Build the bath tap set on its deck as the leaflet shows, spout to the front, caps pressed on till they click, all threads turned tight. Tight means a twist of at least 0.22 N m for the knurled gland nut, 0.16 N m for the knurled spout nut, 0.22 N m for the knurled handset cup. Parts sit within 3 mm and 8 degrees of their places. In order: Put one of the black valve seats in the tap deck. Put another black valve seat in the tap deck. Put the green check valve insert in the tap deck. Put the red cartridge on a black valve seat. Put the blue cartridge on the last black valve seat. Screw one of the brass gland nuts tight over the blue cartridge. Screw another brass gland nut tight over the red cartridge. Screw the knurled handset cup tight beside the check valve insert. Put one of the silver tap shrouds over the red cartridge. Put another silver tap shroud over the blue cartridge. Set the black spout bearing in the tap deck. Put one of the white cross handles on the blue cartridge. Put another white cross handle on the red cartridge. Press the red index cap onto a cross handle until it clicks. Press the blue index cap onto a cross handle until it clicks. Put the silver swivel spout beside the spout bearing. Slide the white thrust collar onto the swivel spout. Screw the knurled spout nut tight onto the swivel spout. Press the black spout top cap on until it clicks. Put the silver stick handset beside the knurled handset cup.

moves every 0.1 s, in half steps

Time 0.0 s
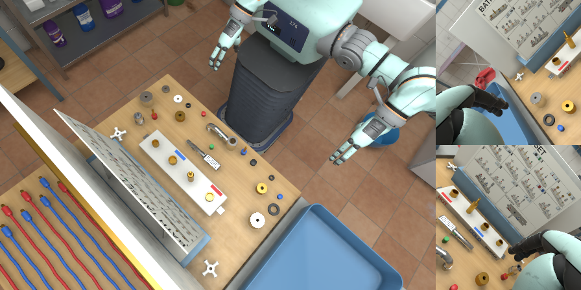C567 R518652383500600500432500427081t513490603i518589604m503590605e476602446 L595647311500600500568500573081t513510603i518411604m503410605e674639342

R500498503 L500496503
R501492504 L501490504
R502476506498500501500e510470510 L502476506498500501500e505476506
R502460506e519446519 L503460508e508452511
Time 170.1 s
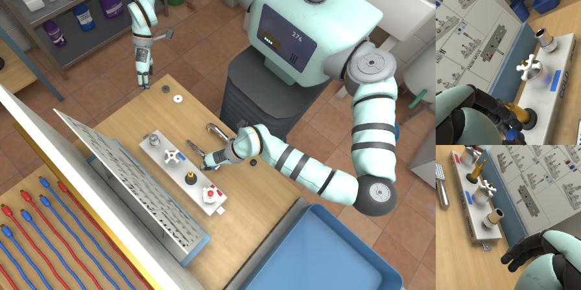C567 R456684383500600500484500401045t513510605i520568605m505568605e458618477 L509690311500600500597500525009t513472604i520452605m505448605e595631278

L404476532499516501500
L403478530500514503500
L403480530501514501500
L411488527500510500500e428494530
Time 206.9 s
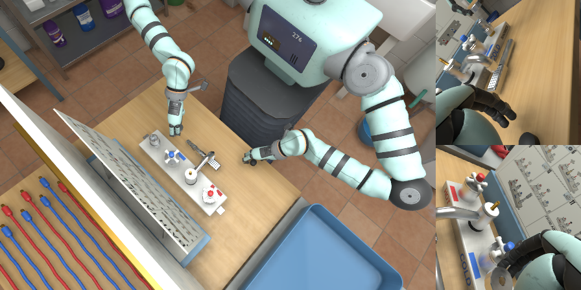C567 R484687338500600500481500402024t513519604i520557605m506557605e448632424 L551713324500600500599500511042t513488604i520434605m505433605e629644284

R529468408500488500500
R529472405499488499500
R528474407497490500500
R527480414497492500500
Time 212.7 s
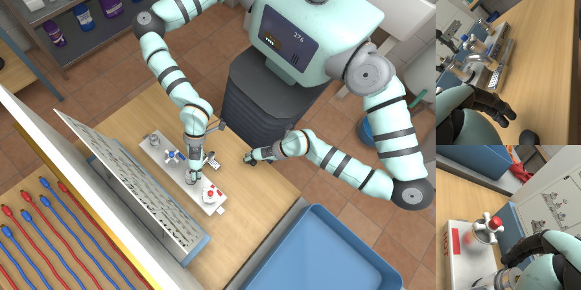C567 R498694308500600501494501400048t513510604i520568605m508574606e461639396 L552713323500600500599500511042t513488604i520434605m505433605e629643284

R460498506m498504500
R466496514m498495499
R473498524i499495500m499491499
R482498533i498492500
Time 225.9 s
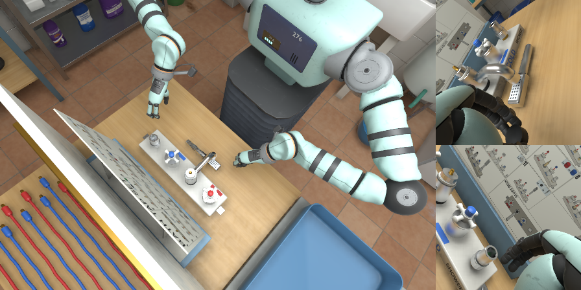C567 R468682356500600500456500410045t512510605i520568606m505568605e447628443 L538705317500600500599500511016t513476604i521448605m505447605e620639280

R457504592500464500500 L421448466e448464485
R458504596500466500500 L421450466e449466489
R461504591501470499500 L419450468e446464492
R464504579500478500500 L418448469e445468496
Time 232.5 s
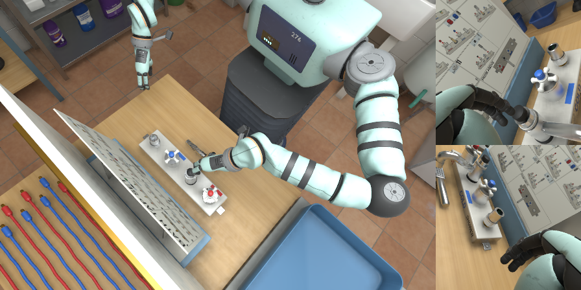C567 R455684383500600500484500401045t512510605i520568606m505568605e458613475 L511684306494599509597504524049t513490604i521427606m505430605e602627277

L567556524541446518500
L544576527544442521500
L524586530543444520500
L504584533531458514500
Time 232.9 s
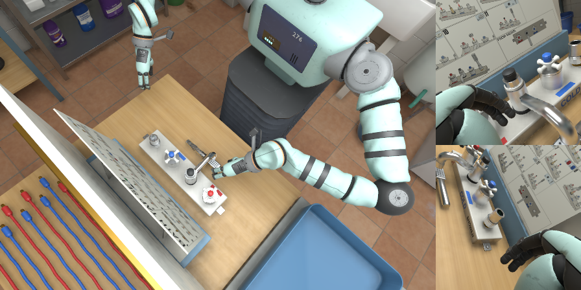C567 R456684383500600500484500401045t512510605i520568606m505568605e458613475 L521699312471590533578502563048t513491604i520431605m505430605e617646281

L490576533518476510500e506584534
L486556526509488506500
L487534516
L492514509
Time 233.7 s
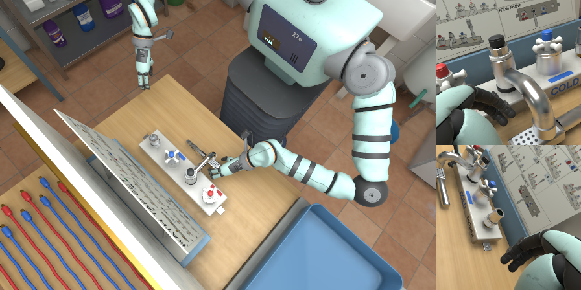C567 R456684383500600500484500401045t512510605i520568606m505568605e458613475 L517713318462585537569500572047t513491604i520431605m505431605e616662288

L490520513499492499500t500495500i500505500
L492520511497494500500t500495500i500505500m500505500
L494514509499496501500t500496500i500505500m500505500
L497508506t500496500
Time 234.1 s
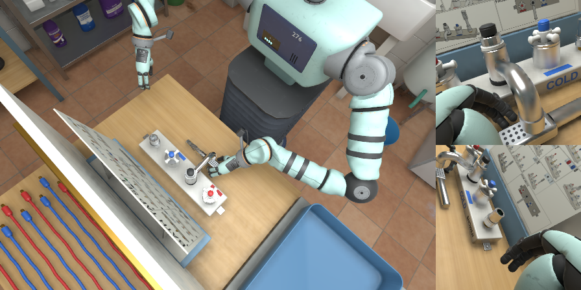C567 R456684383500600500484500401045t512510605i520568606m505568605e458613475 L516717319460585534566501575035t513485604i520437605m505437605e614668291

Lt500497500i500504500m501505500
Lt500496500i500504500m501504500
L500500503i500504500m500504500
Lt500496500i500504500m500505500
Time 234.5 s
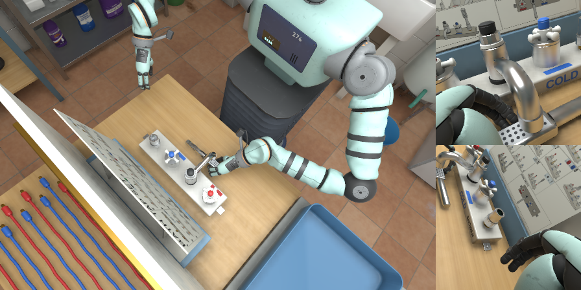C567 R456684383500600500484500401045t512510605i520568606m505568605e458613475 L515718320460585534566501575027t513482605i520442605m506442605e614668292

Li499501500m500502500
Lt501485496i499506498m499507497
Lt502474491i498511496m499511495
L500498503t502471490i498513496m499513495
L501494501t502475492
L504490499t502481495i499510498m500510497
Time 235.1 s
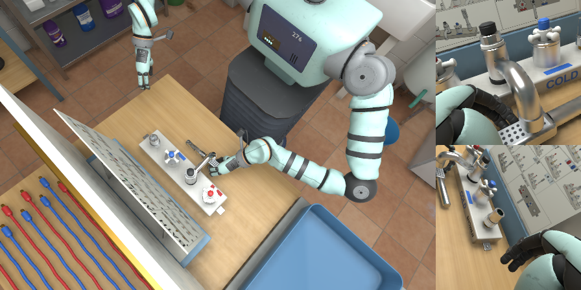C567 R456684383500600500484500401045t512510605i520568606m505568605e458613475 L516718319460585534566500575024t513480604i519442605m505443605e614668292

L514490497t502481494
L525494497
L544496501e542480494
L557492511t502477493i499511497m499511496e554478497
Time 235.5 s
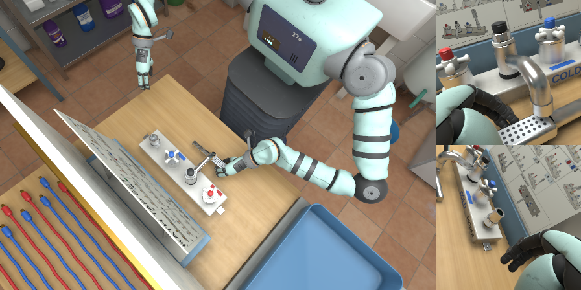C567 R456684383500600500484500401045t512510605i520568606m505568605e458613475 L523717319460585534566501575025t513480604i520442605m506443605e620665291

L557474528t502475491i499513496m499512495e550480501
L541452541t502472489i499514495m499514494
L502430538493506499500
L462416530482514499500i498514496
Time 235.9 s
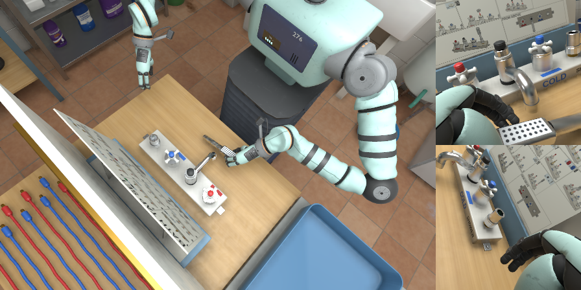C567 R456684383500600500484500401045t512510605i520568606m505568605e458613475 L528705326462587531568504573024t512480604i520443605m505443605e625663290

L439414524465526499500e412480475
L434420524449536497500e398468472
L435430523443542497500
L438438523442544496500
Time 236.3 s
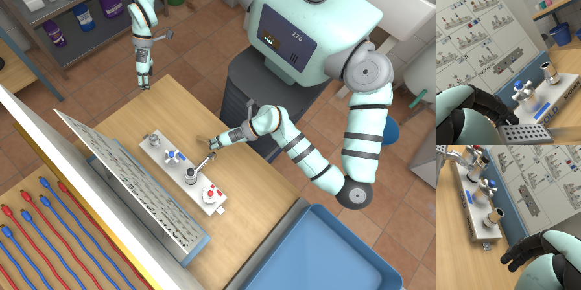C567 R456684383500600500484500401045t512510605i520568606m505568605e457613475 L514689329469595506585525546024t512479604i520443605m505443605e603658285

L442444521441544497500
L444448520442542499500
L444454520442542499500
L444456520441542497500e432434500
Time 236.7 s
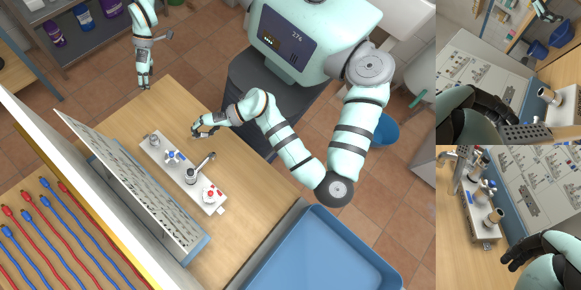C567 R456684383500600500484500401045t512510605i520568606m505568605e458613475 L501678332467591473594534501024t512479604i520443605m505443605e583647285

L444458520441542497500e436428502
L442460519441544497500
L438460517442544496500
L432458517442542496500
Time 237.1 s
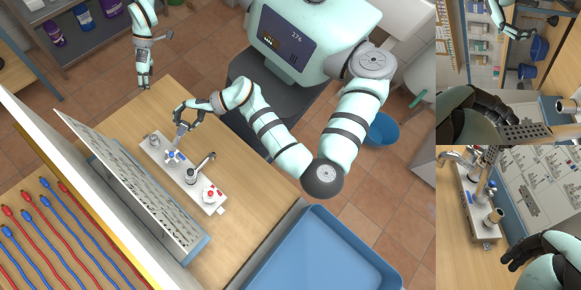C567 R456684383500600500484500401045t512510605i520568606m505568605e458613475 L487669335456573448588522457024t512479604i520443605m505443605e569632287

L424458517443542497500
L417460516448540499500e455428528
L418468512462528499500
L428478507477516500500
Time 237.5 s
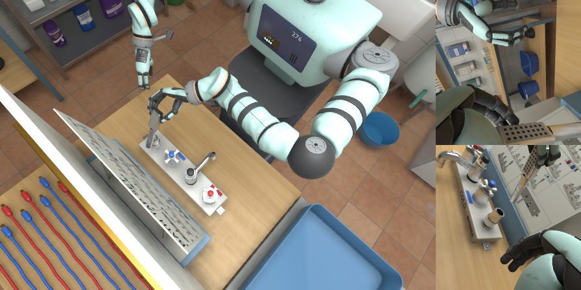C567 R456684383500600500484500401045t512510605i520568606m505568605e458613475 L469661337443554438574502433024t512479604i520443605m505443605e557617294

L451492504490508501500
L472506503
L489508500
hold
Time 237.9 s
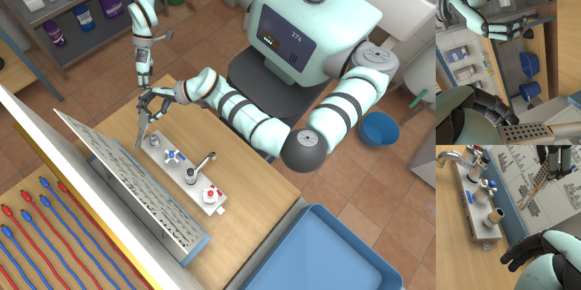C567 R456684383500600500484500401045t512510605i520568606m505568605e458613475 L463662337441552438572500431024t512479604i520443605m505443605e553617297

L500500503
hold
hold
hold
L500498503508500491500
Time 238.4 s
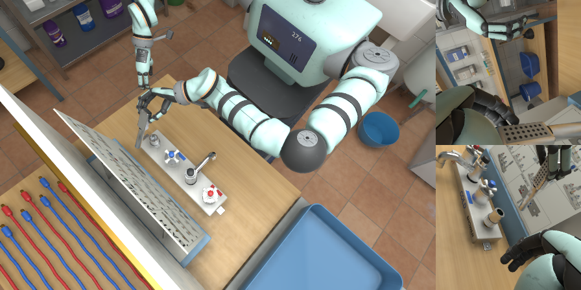C567 R456684383500600500484500401045t512510605i520568606m505568605e458613475 L463662337441553439572500431024t512479604i520443605m505443605e553617297

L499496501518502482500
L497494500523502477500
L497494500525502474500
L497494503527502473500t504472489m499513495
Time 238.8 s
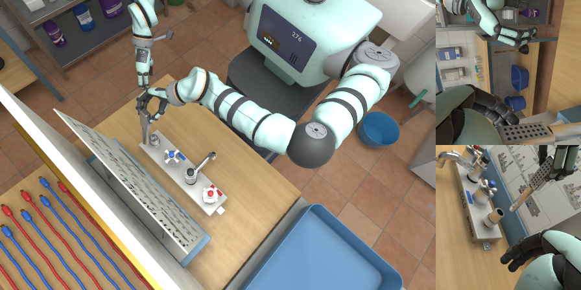C567 R456684383500600500484500401045t512510605i520568606m505568605e458613475 L463662337452573451571500430024t512479604i520443605m505443605e554610298

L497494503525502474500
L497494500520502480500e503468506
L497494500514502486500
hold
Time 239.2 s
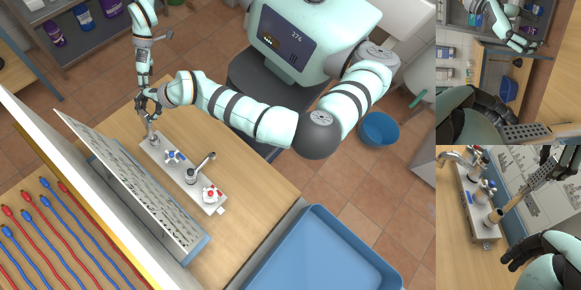C567 R456684383500600500484500401045t512510605i520568606m505568605e458613475 L463662337462585462570500429024t513479604i520442605m504443605e554603300

L500498503501500499500
hold
hold
L500506503500504497500
L497514503503506494500
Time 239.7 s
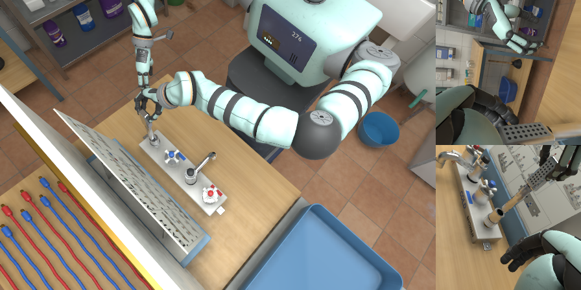C567 R456684383500600500484500401045t512510605i520568606m505568605e458613475 L463662337463585463570499428024t513479604i520442605m504443605e553604300

L497516503t502473490i499515495
L499512501501502499500
L500508503
L501506504
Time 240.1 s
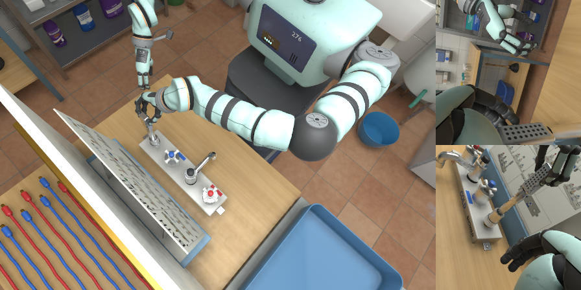C567 R456684383500600500484500401045t512510605i520568606m505568605e458613475 L462666336464586465568499427024t513479604i521443605m504443605e553606300

hold
hold
hold
L500508503
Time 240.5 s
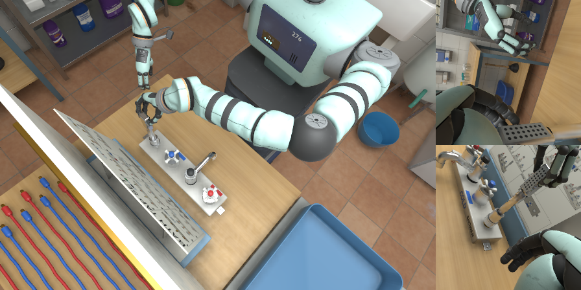C567 R456684383500600500484500401045t512510605i520568606m505568605e458613475 L462666336464586466568499427024t513479604i521443605m504443605e553606300

L500520503
L500524503e499510499
L500520503
L500514503
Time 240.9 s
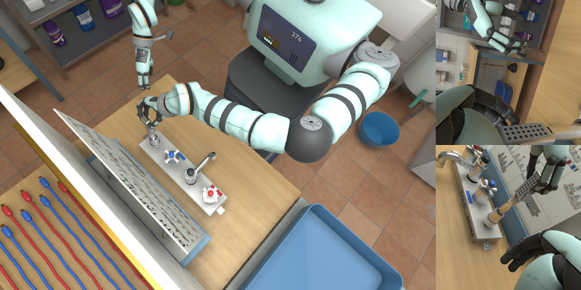C567 R456684383500600500484500401045t512510605i520568606m505568605e458613475 L462672337464587466568499427024t513479604i521443605m504443605e552608300

L500508503
hold
hold
L500502503t501486496i498507498m501507498
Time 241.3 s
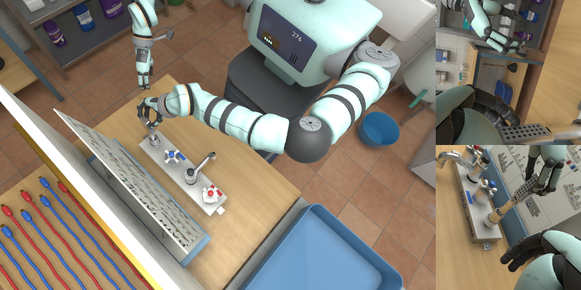C567 R456684383500600500484500401045t512510605i520568606m505568605e458613475 L463672337463586466568500427022t513478604i521445605m504442605e552609300

Lt500501500i500498500m500501499
Lt500502500i500497500m500500499
Lt500503500i500496500m500499499
Lt500502500i500496501m500499500
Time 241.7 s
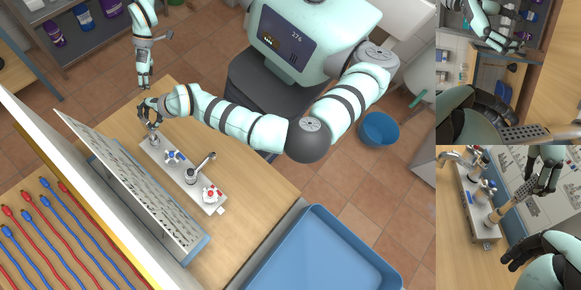C567 R456684383500600500484500401045t512510605i520568606m505568605e458613475 L463673337464587465568499427028t512482604i521442605m504441605e552609300

Lt500503500i500496501m500498500
Lt500508500i500492500m500492500
L500496503t501512500i500487500m501486500
L504488507t501511500
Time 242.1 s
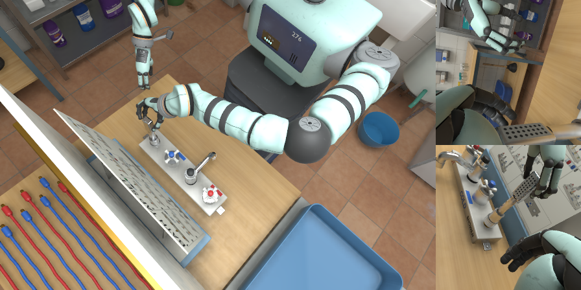C567 R456684383500600500484500401045t512510605i520568606m505568605e458613475 L463672337464586465568499427046t513490604i521431605m504431605e552609300

L509478511
L516460518
L526442523
L540428525
